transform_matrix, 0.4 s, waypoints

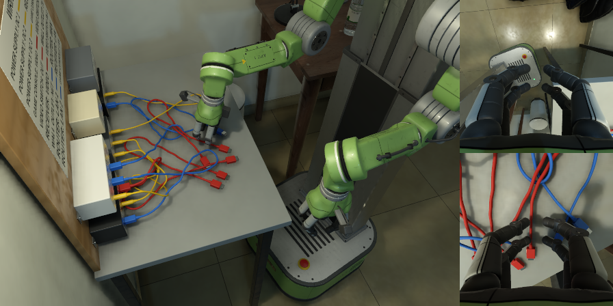R 356 -211 38, 11 -13 -99, -77 -64 0, 19, tips 18 -17 146, 18 17 147, -18 17 146, -18 -17 147. L 277 198 51, 0 -1 -100, 94 -35 1, 20, tips 18 18 147, 18 -18 147, -18 -18 147, -18 18 147. Base. Camera 686 432 841, -34 -53 -78, -84 54 0
right matrix: 0.635 -0.766 0.106 0.356 -0.754 -0.643 -0.132 -0.211 0.169 0.004 -0.986 0.038; gripper: 0.019; thumb: 0.018 -0.017 0.146; index: 0.018 0.017 0.147; middle: -0.018 0.017 0.146; ring: -0.018 -0.017 0.147
left matrix: 0.354 0.935 0.004 0.277 0.935 -0.354 -0.005 0.198 -0.003 0.005 -1.000 0.051; gripper: 0.020; thumb: 0.018 0.018 0.147; index: 0.018 -0.018 0.147; middle: -0.018 -0.018 0.147; ring: -0.018 0.018 0.147
base: 0.000 0.000 0.000

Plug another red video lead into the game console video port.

right matrix: 0.643 -0.766 0.002 0.357 -0.766 -0.643 -0.002 -0.211 0.002 0.000 -1.000 0.056; middle: -0.018 0.018 0.147
left matrix: 0.354 0.935 0.002 0.278 0.935 -0.354 -0.005 0.198 -0.004 0.004 -1.000 0.051; thumb: 0.018 0.017 0.147; middle: -0.018 -0.017 0.147
